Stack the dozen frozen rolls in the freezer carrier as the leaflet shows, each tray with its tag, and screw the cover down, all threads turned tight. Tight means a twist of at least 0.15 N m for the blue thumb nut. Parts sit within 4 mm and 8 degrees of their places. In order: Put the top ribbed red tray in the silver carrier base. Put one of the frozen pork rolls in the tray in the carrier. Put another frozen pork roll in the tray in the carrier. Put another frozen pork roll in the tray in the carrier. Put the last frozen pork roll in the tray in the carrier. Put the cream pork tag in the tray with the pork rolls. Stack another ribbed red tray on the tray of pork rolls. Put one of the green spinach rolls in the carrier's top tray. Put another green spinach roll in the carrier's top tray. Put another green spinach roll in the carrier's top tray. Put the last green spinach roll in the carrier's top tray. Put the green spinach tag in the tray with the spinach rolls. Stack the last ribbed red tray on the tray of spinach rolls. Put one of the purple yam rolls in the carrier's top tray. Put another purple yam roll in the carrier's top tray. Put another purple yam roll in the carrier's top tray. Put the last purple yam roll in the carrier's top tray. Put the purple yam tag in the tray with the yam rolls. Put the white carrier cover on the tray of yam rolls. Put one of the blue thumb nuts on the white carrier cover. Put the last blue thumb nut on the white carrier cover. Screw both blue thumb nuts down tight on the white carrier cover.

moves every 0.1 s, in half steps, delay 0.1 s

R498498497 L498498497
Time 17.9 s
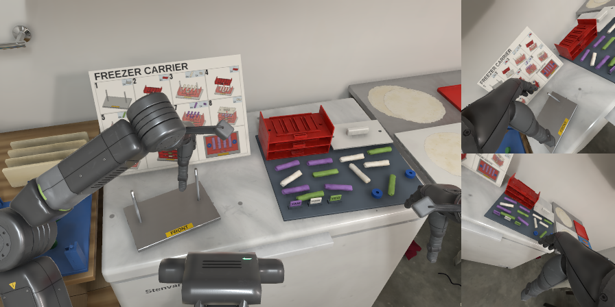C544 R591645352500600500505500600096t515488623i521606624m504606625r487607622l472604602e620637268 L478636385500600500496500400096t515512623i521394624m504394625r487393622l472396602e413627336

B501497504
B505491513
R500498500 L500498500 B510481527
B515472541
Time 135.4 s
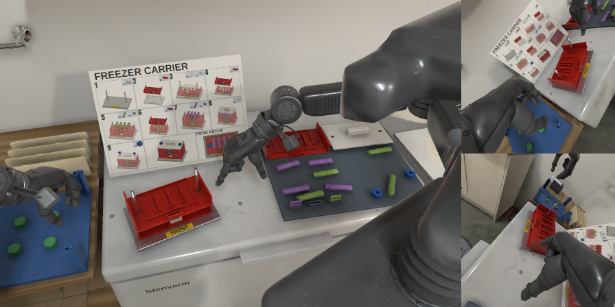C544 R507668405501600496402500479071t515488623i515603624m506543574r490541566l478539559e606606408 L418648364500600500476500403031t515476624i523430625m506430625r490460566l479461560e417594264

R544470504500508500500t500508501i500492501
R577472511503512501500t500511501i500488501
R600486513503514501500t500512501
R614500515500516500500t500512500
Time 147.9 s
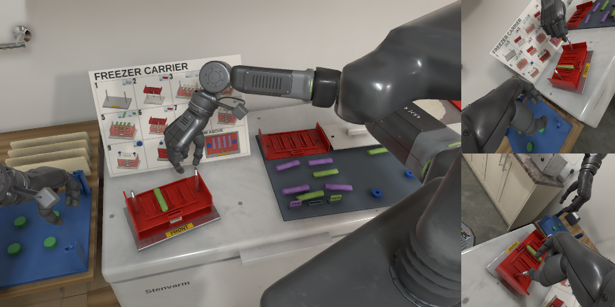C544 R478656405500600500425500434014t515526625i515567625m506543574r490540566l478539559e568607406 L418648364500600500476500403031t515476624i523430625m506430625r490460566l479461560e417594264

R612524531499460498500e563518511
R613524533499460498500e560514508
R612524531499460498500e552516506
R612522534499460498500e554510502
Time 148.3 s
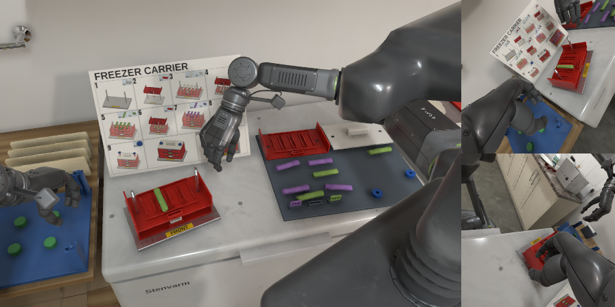C544 R500660411500600500445500417014t515526625i515567625m506544574r490540566l478539559e581609409 L417648364500600500476501403031t515476624i523430625m506430625r490460566l479461560e417594264

R610524532499460498500e549508501
R610524532499462498500e550504500
R610524532499462498500e545506499
R610524532500460500500e547504498
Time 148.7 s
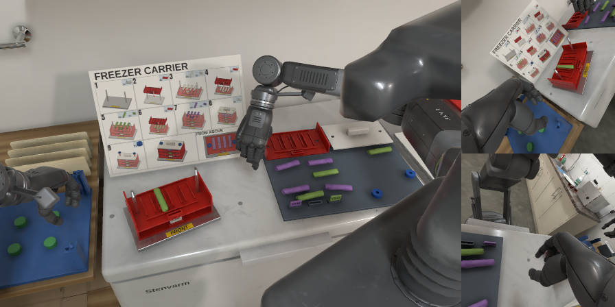C544 R521665418500600500469500405014t515526625i515567625m506544574r490540566l478539559e592611409 L418648364500600500476501403031t515476624i523430625m506430625r490460566l479461560e417594264

R610522532500460500500
R610524532499460498500
R609522530499462498500
R609526530499462498500
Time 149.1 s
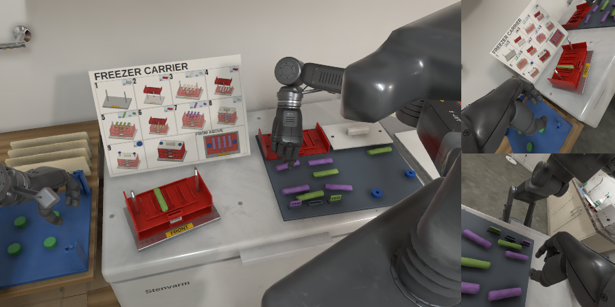C544 R543669424500600500495500400014t515526625i515567625m506544574r490540566l478539559e602611408 L418648364500600500476501403031t515476624i523430625m506430625r490460566l479461560e417594264

R607530530502462499500e539498493
R599538530502464499500e532500493
R565546519502476499500e516510494
R532552508e499518498
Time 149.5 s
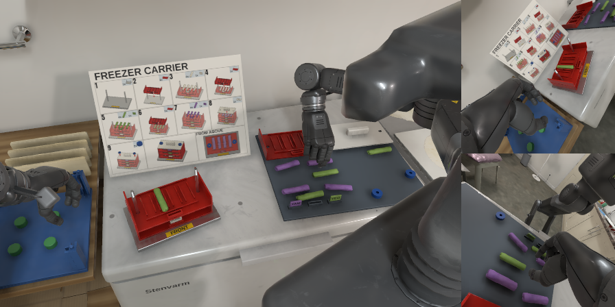C544 R563676430499600500520500402014t515526625i515567625m506544574r490540566l478539559e610612407 L418648364500600500476501403031t515476624i523430625m506430625r490460566l479461560e417594264

R507536500
R502514499
R499500498500500500500
R501498497
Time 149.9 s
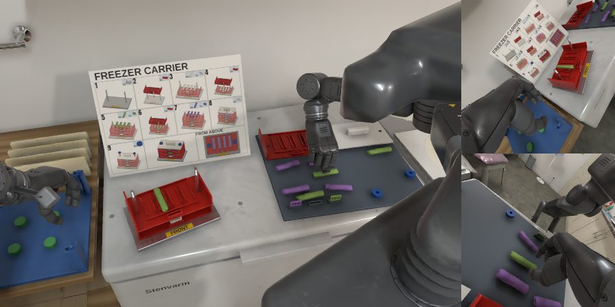C544 R565682431500600500522500403014t515526625i515567625m506544574r490540566l478539559e610614406 L418648364500600500476500403031t515476624i523430625m506430625r490460566l479461560e417594264

hold
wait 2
R499498498
hold
hold
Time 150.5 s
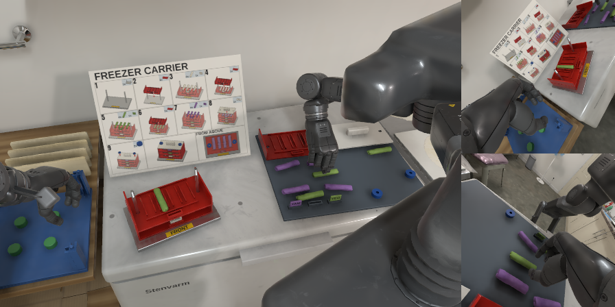C544 R565682431500600500522500403014t515526625i515567625m506544574r490540566l478539559e610614406 L418648364500600500476500403031t515476624i523430625m506430625r490460566l479461560e417594264

hold
R501516497
R502532499500498500500
R502538499
R502530499
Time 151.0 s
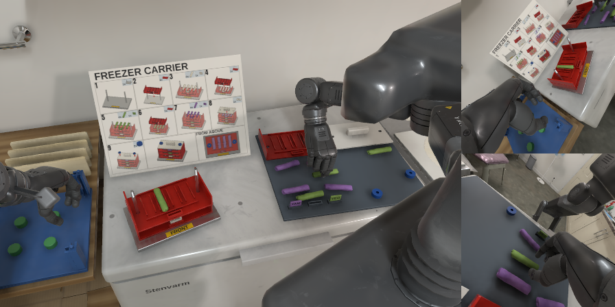C544 R564687431500600500523500403014t515526625i515567625m506544574r490540566l478539559e609616406 L418648364500600500476500403031t515476624i523430625m506430625r490460566l479461560e417594264

R501518497
hold
hold
Rt500504500i500497500
Rt500506500i500495500
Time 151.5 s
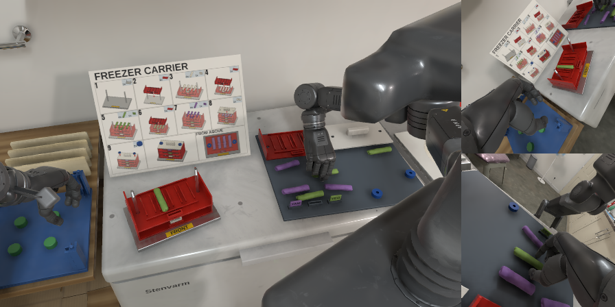C544 R564690431500600500523500403014t515526625i515567625m506544574r490540566l478539559e608618406 L418648364500600500476500403031t515476624i523430625m506430625r490460566l479461560e417594264

Rt500506500i500495500
Rt500506500i500495500
Rt500503499i500497499
Rt500507498i501493498m500500498r500500498l501500499
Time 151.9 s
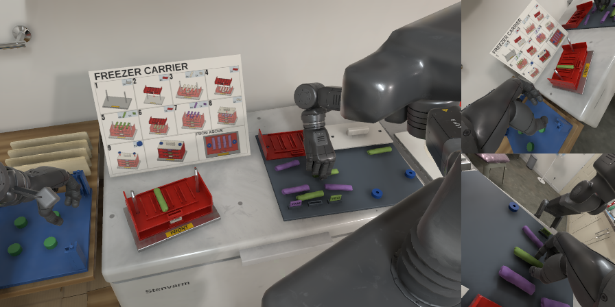C544 R564690431500600500523500403007t515532625i515563626m506544575r490540566l478539559e608618406 L418648364500600500476500403031t515476624i523430625m506430625r490460566l479461560e417594264

Rt501510497i502490497m500500497r500500497l501500497
Rt501510497
Rm500500497r500500497
Rm500500497r500500497l501500498
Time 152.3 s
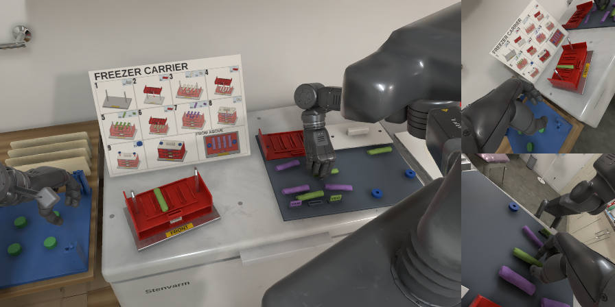C544 R564690431500600500523500403004t515533624i516560625m506544572r490540563l479539557e608618406 L418648364500600500476500403031t515476624i523430625m506430625r490460566l479461560e417594264

Rm500500497l501501498
Rm500500497r500500497l500501498
Rm500500497l500500498
Rm500500497r500501497l500500498
R502484499
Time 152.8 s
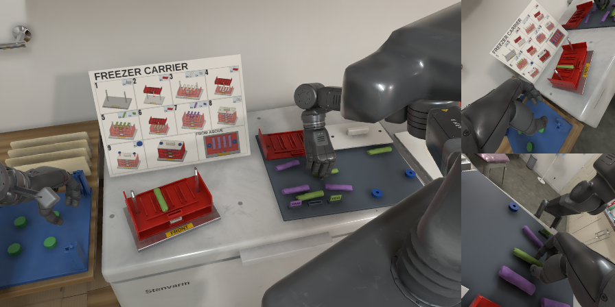C544 R564690431500600500523500403003t515534624i516560625m506544568r490540560l479540554e608618406 L418648364500600500476500403031t515476624i523430625m506430625r490460566l479461560e417594264

R502456499m500500497r500501498l500501498
R491428497500504500500
R469414489500510500500m500500497r500501498
R442420481500520500500e486470507
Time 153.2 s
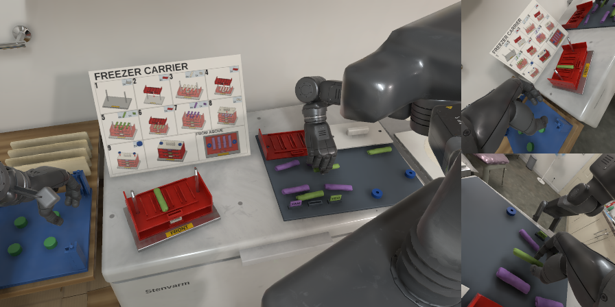C544 R564683431500600500522500403003t515534624i516560625m506544565r490541557l479541552e610615406 L418648364500600500476500403031t515476624i523430625m506430625r490460566l479461560e417594264

R416438475500528500500e468478509
R399456471500534500500t501508498m500501499r499502499l500501499
R392468468500536500500
R392470468500536500500
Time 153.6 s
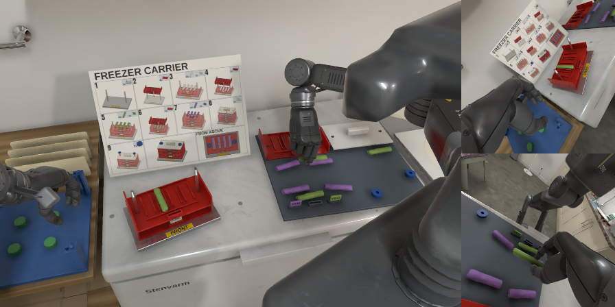C544 R549670426500600500506500400003t515534624i516560625m506544563r490542556l478541551e605611408 L418648364500600500476500403031t515476624i523430625m506430625r490460566l479461560e417594264

R394474467500536500500
R392476468501538502500e447494504
R391476467499538503500e446492502
R392474468501536502500e442494500
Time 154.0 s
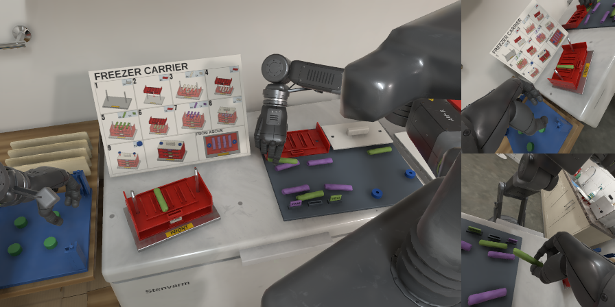C544 R527665420501600500480500402003t515534624i516560625m506545562r490543556l478542550e594611409 L418648364500600500476500403031t515476624i523430625m506430625r490460566l479461560e417594264

R394476467501536502500e446494498
R392476468501536502500e442492496
R393476470501536502500e438492493
R393474470501536502500e436490490
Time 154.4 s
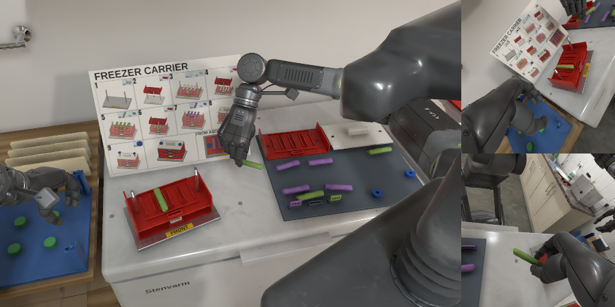C544 R505661414501600500457500410003t515534624i516560625m506545562r490543556l478542550e583609409 L417648364500600500476500403031t515476624i523430625m506430625r490460566l479461560e417594264

R392476468501536502500e433488487
R395476469501536502500e434486484
R395476469501536502500e429486480
R393476470501538502500e426486475
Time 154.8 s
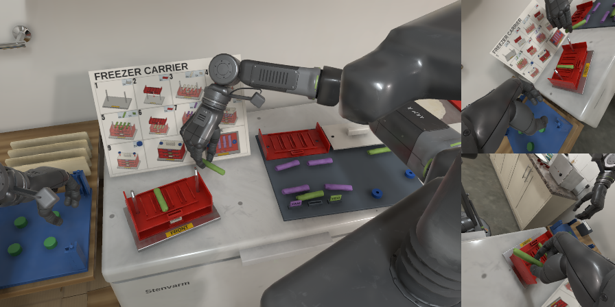C544 R483656408501600500436500423003t515535624i516560625m506545562r490543556l478542550e569607406 L417648364500600500476500403031t515476624i523430625m506430625r490460566l479461560e417594264

R392480468501538502500e420486470
R392490468501538502500t502508498e422486463
R393502470501536502500e418494453
R411532475501530502500e423510453
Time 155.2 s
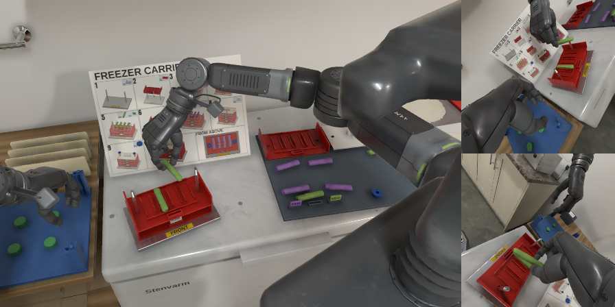C544 R461653402501600499418500442003t515535624i516560625m506545562r490543556l478542550e554604400 L417648364500600500476500403031t515476624i523430625m506430625r490460566l479461560e417594264

R440568482501520502500
R471592493503512501500
R494594499
R504576502
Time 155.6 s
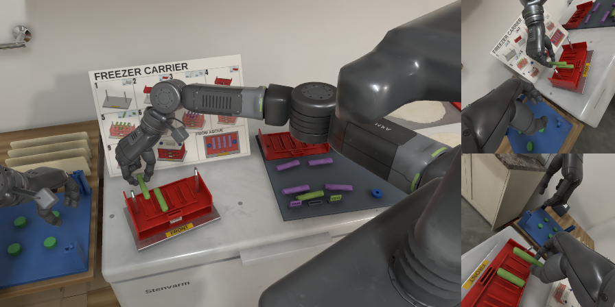C544 R447664398501600499410500456003t516535624i516560625m506545562r490543556l478542550e542609392 L417648364500600500476501403031t515476624i523430625m506430625r490460566l479461560e417594264

R504556499
R503532498
R503514498
hold
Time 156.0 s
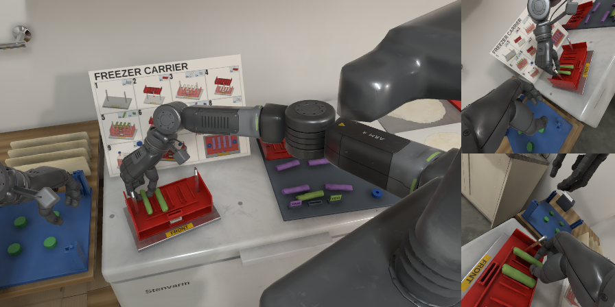C544 R447676398501600500410500456003t516535624i516560625m506545562r490543556l478542550e541616389 L418648364500600500476500403031t515476624i523430625m506430625r490460566l479461560e417594264

hold
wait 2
R506498501
hold
hold
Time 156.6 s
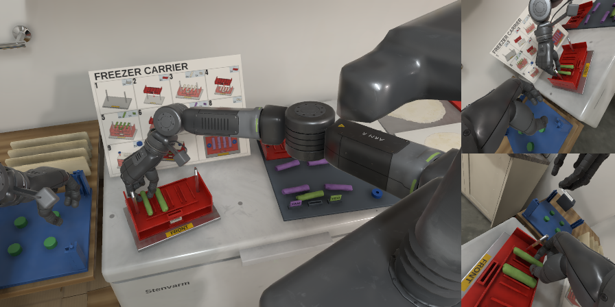C544 R447677398500600500410500456003t516535624i516560625m506545562r490543556l478542550e541616389 L417648364500600500476501403031t515476624i523430625m506430625r490460566l479461560e417594264

R504496499
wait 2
R504500499
R506504501t501506498i500494498
Rt500502499i500498499
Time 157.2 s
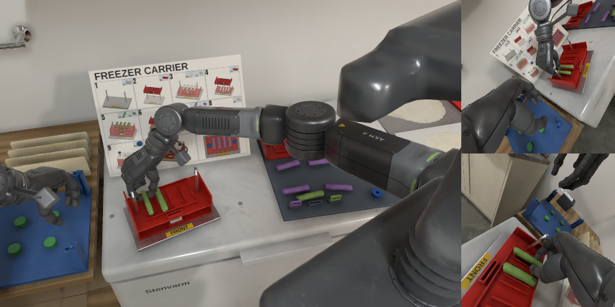C544 R447677398500600500410500456003t516535624i516560625m506545562r490543556l478542550e541616390 L417648364500600500476501403031t515476624i523430625m506430625r490460566l479461560e417594264

Rt500499500i500501500
Rt500499500i500501500
Rt500498500i500502500
Rt500498500i500502500
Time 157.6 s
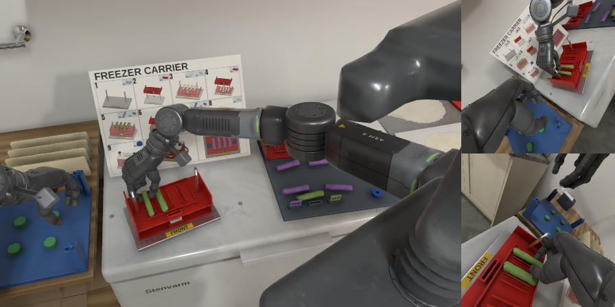C544 R448678399500600500410500456006t516533624i516562625m506545562r490543556l478542550e541617390 L417648364500600500476501403031t515476624i523430625m506430625r490460566l479461560e417594264

Rt500497500i500503500
hold
Ri500501500
Rt500498500i500499500
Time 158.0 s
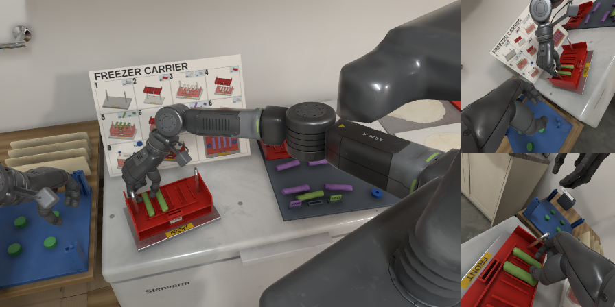C544 R448678399500600500410500456009t516531624i516565625m506545562r490543556l478542550e541617390 L417648364500600500476501403031t515476624i523430625m506430625r490460566l479461560e417594264

R503496501t500495500i500501500m500500501r500499501l500500501
R503494501t500494500m500499505r500498504l500498504
R504488499t499493500i499502500m500498507l501497504
R504464499m500499508r500498506l500499504
R504436499t499497501i499501500m500500504r500500504l501500502e507460514
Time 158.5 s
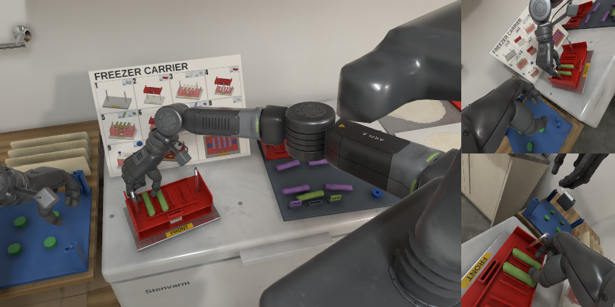C544 R448677399500600500410500456014t516526624i516566625m506544566r490541559l478540554e541616390 L417648364500600500476501403031t515476624i523430625m506430625r490460566l479461560e417594264

R508406502501502502500t500501500m500501504r500500503l501500502
R522398504500506500500m500500502r500500502l501500502
R553412518501516502500t500503500m500500502r500500502
R585442527501524502500m500500502r500500502l500500502e602454562
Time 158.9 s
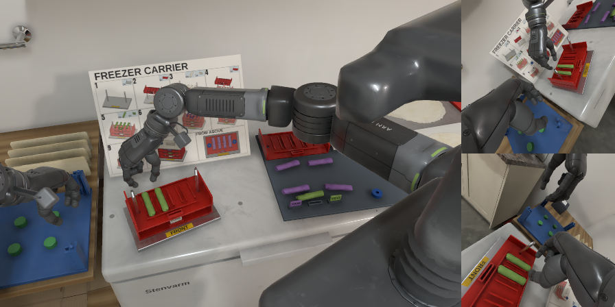C544 R449662399500600501409500458016t515525624i515568625m506544572r490541563l479540556e545607395 L417648364500600500476501403031t515476624i523430625m506430625r490460566l479461560e417594264

R610474535503532501500m500500502r500500502e625460561
R614494534503534501500t500502500i500498500r500499502l500499502e625468546
R613506533503534501500t500503499i500497499r500499501e622476534
R612510534503534501500t500508498i501492498m500500498r500500498l501500499e609478523
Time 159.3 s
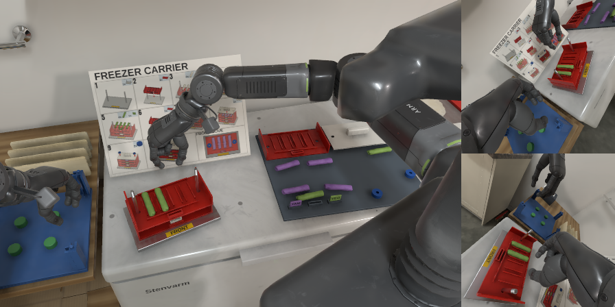C544 R468654406499600503403500477014t515527624i515567625m506543574r490541565l478539559e568599406 L418648364500600500476501403031t515476624i523430625m506430625r490460566l479461560e417594264

R612512534503534501500t500501500i500499500m500500501r500500501l501500500e608480514
R610512535503534501500t500503500i500497500m500500499r500500499l501500499e605484507
R613516535502534499500t501505499i501495499m500500497r500500497l500500498e601492500
R614512537503534498500t500498501i500502501m500500501r500500501l500500501e604494493
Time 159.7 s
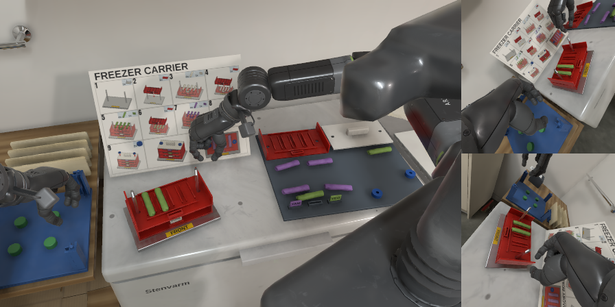C544 R489657413499600505400499500008t515530624i515564625m506543574r490540566l479539559e591595410 L417648364500600500476501403031t515476624i523430625m506430625r490460566l479461560e417594264

R614514537503534498500e602496487
R613516535503534498500i499505501m500500502r500500502l500500502
R610512535504534499500m500501501r500500501
R610512535503534498500t500499500
